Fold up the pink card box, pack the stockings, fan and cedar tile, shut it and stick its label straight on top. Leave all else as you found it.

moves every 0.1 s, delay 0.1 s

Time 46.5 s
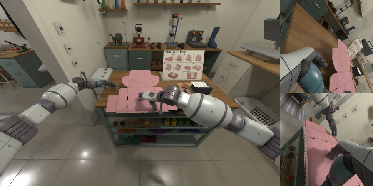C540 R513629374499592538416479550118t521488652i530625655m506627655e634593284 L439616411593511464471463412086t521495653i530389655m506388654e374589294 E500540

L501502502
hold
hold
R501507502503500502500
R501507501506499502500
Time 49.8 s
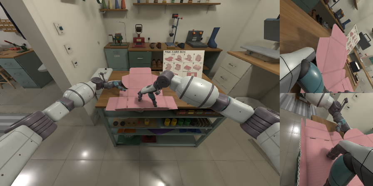C540 R512628377507600496417508555119t522488652i530626655m506628654e623583301 L471621412589515457464467413087t521495653i529387654m506388654e387593302 E500540

Ri500503499
R500501501500500500500m499503502 L500501501500500500500i501503500
hold
Li501503500
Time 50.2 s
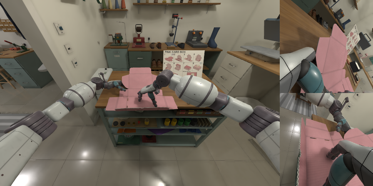C540 R512628377507600497417508555119t522487652i530626655m506628654e623583301 L471621412589515457464467413087t521495653i529388654m506388654e387593302 E500540

hold
hold
R500509499495500496500 L500499499
R500515497493500494500 L500499498501501500500
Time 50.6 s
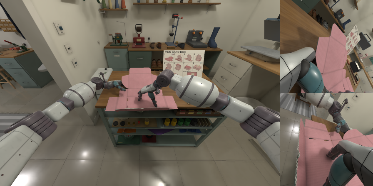C540 R512627377507600497416507554119t522487652i530627654m506629655e623582301 L471621412589515457464467413086t521495653i530389654m506388654e387593302 E500540

R500514497494500494500m500502500 L500499499i501502501
R500515497
R501515498495500496500m501501501
Rm502500502 L501501501
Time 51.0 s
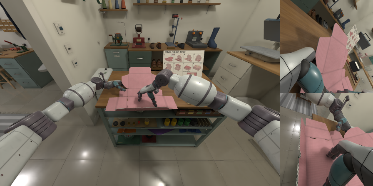C540 R512628377509599495417511555119t522487652i530627654m504631653e622582302 L471620412589515457463467413087t521495653i530388655m506388654e387593303 E500540

L501501500502500500500i500503500
L502501494508500501500
Rm502499502 L502502487514500502500
L502504483518499504500
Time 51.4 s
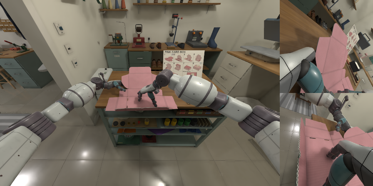C540 R512628377508600495417510555119t522487652i530627654m505631653e622583302 L472620410589519458464473411086t521495653i530389655m506388654e384595299 E500540

Rm501499503 L502505483519499505500
L502505484518498506500
Rm502499503 L503505485518497507500e478502479
Rm502498502 L503504486518496507500
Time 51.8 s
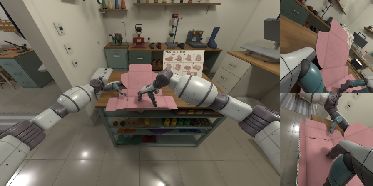C540 R512628377508600495417510555119t522487652i530627654m505631654e622583302 L472622405588533466467491406086t521495653i530389655m506388654e377597292 E500540

L504503487517494507500
L504504487516493507500
L505503487516492507500
L506502488516491508500
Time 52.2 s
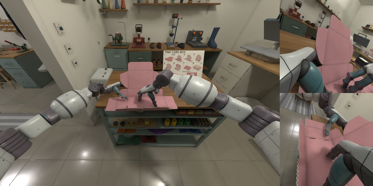C540 R512628378508600495417509555119t522487652i530627654m506630654e622583302 L473624400586549483475510404085t521495653i530390655m506388654e369597284 E500540

Rm502498502 L506502488515490507500
L505501491512491506500i500500501e481478494
L504502494508494504500e485475500
L505501495506496503500e491486499
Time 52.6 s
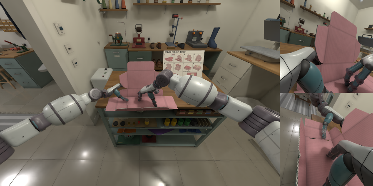C540 R512628378508600495417509555119t522487652i530627654m506630654e622583302 L475624396581558506486528405086t521495653i530390655m506388654e359589278 E500540

L506502494505496503500i500500499e498507492
Rm502497502 L506502494506496504500e503522486
L506501495506494504500
L506500496506492503500i501499500e512541479
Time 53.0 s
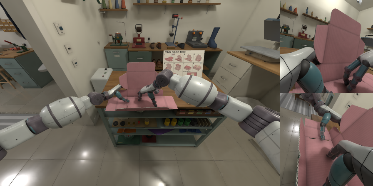C540 R512628378508600495417509555119t522487652i530627654m506630654e622583302 L476624394579560513490534406086t521495653i530390655m506388654e359593275 E500540

L506500495506492503500e515545477
L505500495506492504500e519544477
L506503496506492503500e522542478
L505506497505493503500i501501500
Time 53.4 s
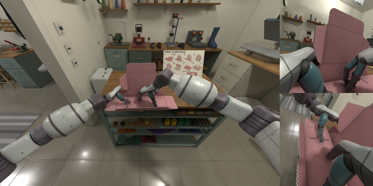C540 R512628377508600495417509555119t522487652i530627654m506630654e622582302 L477624392575561526499540408087t522495653i530388654m506388654e364608266 E500540

L504511498
L503514500t498502500i501502500
L503517501t496504500
L504519502t494506500
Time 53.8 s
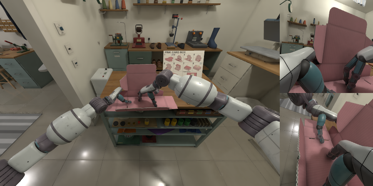C540 R512628378509600495417510555119t522487652i530627654m506629655e622583302 L477625392572561532504543410083t526491654i530387654m506388654e368616262 E500540

Rm502498502 Lt491508499i500502501
Lt488510499i499502501
Lt486512499
Lt485513498i499503500
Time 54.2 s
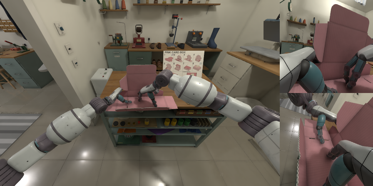C540 R512628378509600495417510555119t522487652i530627654m505630655e622583303 L477626392572561531504542409080t529489654i530388655m506388654e368616263 E500540

R500510499493499494500 Lt483514498
R499497500490499490500 Lt482515497i500502500
R499485501488500488500t500497499i500505498m503500500 Lt481516497
R500477501489504489500t500495498i500507497m503502499 Lt479517496
R504475501492509493500t500495498m499505497 Lt478517496
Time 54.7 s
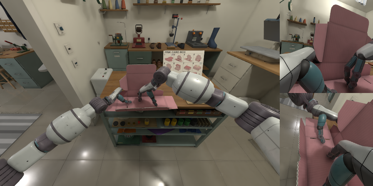C540 R512625377516598488419520554119t522486652i530627654m507629656e618579306 L477626392573561531504542409081t528490653i529390655m506388654e368615262 E500540

R510484499494514499500t500498498i500507497e504488502 Lt477517496i501500500
R514493497496517503500i500505497m498502498 Lt476516496
R515498497498519504500 Lt475517495
R514499497498519505500 Lt474517495
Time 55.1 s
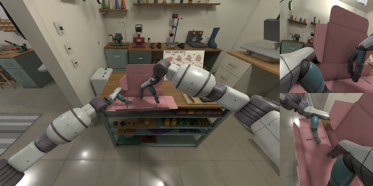C540 R516617375516596477430528566119t522483650i529629654m506634653e619574308 L478625392573561531504541409082t527491653i530389655m506388654e368616263 E500540

R514500496498519505500
R514500496499519505500 Lt474516494
R514499496499519505500 Lt473516494
R514500496499518506500t500499500 Lt473516493
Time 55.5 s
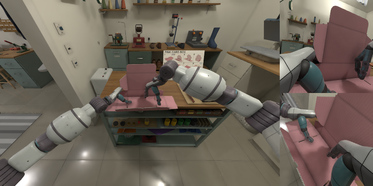C540 R521616373502596473448525582119t522483649i529629654m506635652e626576301 L478625392573561531505541409083t526492653i530389654m506388654e368616263 E500540

R514500496499518506500 Lt473515493
R514500496499519505500e517500483
R514500496498519505500e516499484 Lt474513494i501501501
R514500495498518505500 Lt479513495
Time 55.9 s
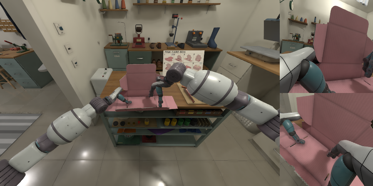C540 R526615370485595473473522594119t522482649i529629654m506635652e635577293 L478625392574560531506541409083t525492652i530388654m506388654e369617262 E500540

R514501495499518506500 Lt482514495
R514500496500519506500 Lt479514495
R516502496500519506500 Lt479514495
R518504497501518507500 Lt481513495
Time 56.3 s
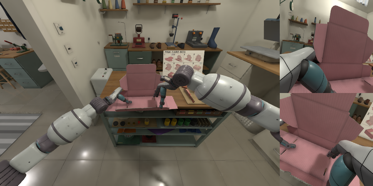C540 R531615368472593477494522597119t522482649i529629654m506635652e640578287 L478625392573560532506541409084t527492652i530388655m506388654e369617262 E500540

R522506499504516508500 Lt483514496i501503500
R526509501507514509500 Lt485515496
R530513504510512510500e527499458 Lt486515497
R531516507512510510500t500499499i501507496m500501499 Lt487515497i500502500
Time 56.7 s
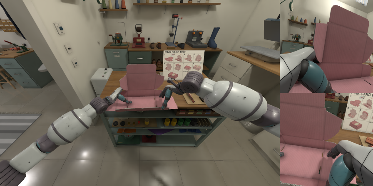C540 R539616367458590490514517597119t522482649i529629654m506635652e648580275 L478626392573561532505542409083t528492651i531389655m506388654e369617262 E500540

R531516511513508510500t500498499i501509496m500502499 Lt487514497
R525515517512506509500m500502499 Lt486515497
R514511527507504505500i500507496 Lt486514497i499501500
R503507535502502502500i500506497 Lt486515497
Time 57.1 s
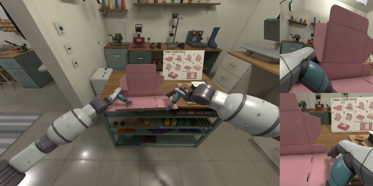C540 R550621372446583510524504597119t522480648i530632653m506636651e656580260 L478626392573561532505542409083t530492651i531390655m506388654e369617262 E500540

R498505540
R495505537500499500500t500502501i500502498m500498501e484507525
R490504529500494500500t500503501
R484503521500489500500
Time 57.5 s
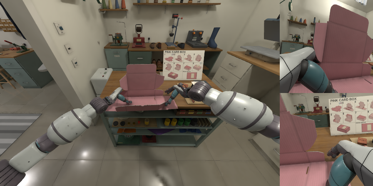C540 R550623386444582512525503597119t521479648i530632653m506636651e651584267 L478626392573561532504542409083t530492651i530390655m506388654e369617262 E500540

R480504512499484501500 Li500500499
R481502505500485501500t501500500i500495501m500498501
R489502497501491500500i500493501m500494503
R497501492t501499500i500496500m500491502 Li500500501
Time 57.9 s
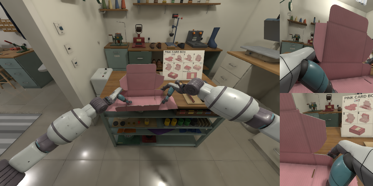C540 R543623391442582500505504600119t521481649i529627654m506634652e646584275 L478626392573561531504542409082t530492651i530390654m506388654e368616262 E500540

R501501489i501506498m500490501 Lt485515497
R500501491500501499500t500510503i500502500m500500499 Lt485516497i500500501
Rt501524505i500491501m500498500 L502514500
R500501500t501536505i499479503m500494501 Lt486515497
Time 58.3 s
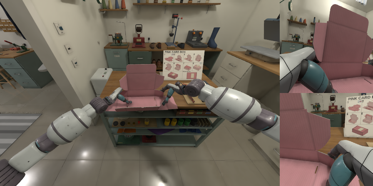C540 R542623387443582500503502600119t521482649i530622656m506625654e648583273 L478626392573561531504542409083t530492651i530389655m506388654e368616262 E500540

Rt501530503m500492501 Lt485516497i501501500
Rt501527502i500483499m500484500
Rt501510501i501489497m500488500 Lt485515497
Rt501497500i501496497m500493500 Lt485514497
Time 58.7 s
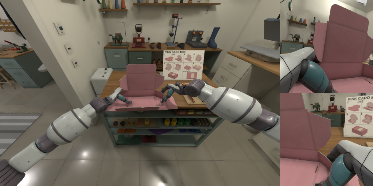C540 R542623387444583500504502600063t521523655i529599658m506612654e648583273 L478626392573561532504542409083t530492651i530389655m506388654e368616262 E500540

R500502500t501496498i501494497m500490500 Lt485515497
R499501496501500500500t500494498i500497498m500493499 Lt485516497
R497502492i500497499m500495500 Lt486515498
R491503490502500500500t500492500i500505501m500503501
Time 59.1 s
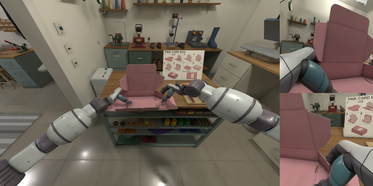C540 R542623386444583500504502600059t521520654i530595654m506602654e648583272 L478626392573561531504542409083t530492651i530389655m506388654e368617262 E500540

R485506492503500500500t500497500i500503500m500499500e499505498 Lt488515498i499501500
R480507493505501500500t501495500i500507500m500502500e496508500 Lt490515498
R478507496505502500500t501493500i500510500m500505500 Lt485516497
R475506497505503500500t501488500i501514500m500509500 Lt485514497
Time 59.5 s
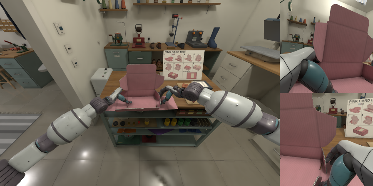C540 R537625382444583505504497600067t520514653i529600654m506603654e648585271 L478626392572561531504542409083t531492651i530389655m506388654e368616262 E500540

R474506499505504500500t502496500i501504500m500499500 Lt485515497
R474505500505504500500t502496500i501504500m499500500
R476505500504505500500t502495500i501505500m500503500 Li501500500
R477503501503505500500t502491499i501509499m500508500 Lt485515498
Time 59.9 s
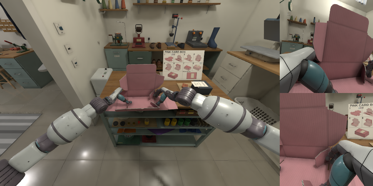C540 R528626381444582513509490599080t521507653i529609655m506607655e643593272 L478626392572561531504542409083t531492650i529389655m506388654e368616262 E500540

R480503501501504500500t501491499i501508499m500506500
R488502502i501506499
R502501502499499499500t500495500i501505500m500502500
R525497503494493500500t500493500i500507500m500507500e519472498 Lt486515497
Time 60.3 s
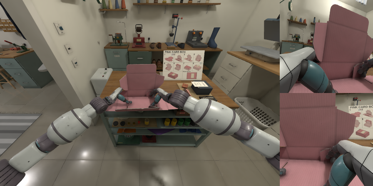C540 R521627381445582518515488598097t522498653i530618654m506614655e638599274 L478626392573561531504542409083t531492651i530389655m506388654e369616262 E500540

R543493504490487501500t500492500i500508500m500507500 Lt486514497
R553491504490484501500 Lt485515497
R551493497493487503500t499504500i499498500m500496500
R547494484496497508500t499509500i499491500
